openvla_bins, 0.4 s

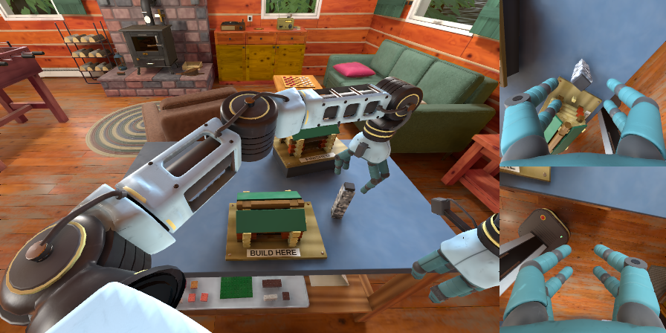R 330 200 347, 1 74 67, 98 -14 14, 31, tips 19 -24 131, 19 24 131, -19 24 131, -19 -24 131. L 289 28 548, 0 75 67, 55 56 -62, 67, tips 18 41 131, 19 -42 131, -19 -41 131, -19 41 131. Base. Head 40 42. Camera 573, 0 -74 -67

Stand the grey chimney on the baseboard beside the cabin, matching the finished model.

128 128 128 128 128 128 70 128 128 128 128 128 128 128 128 128 128 128 128 128 129 128 128 128 128 153 128 128 128 128 128 128 128 128 128 128 128 128 128 128 128 128 128
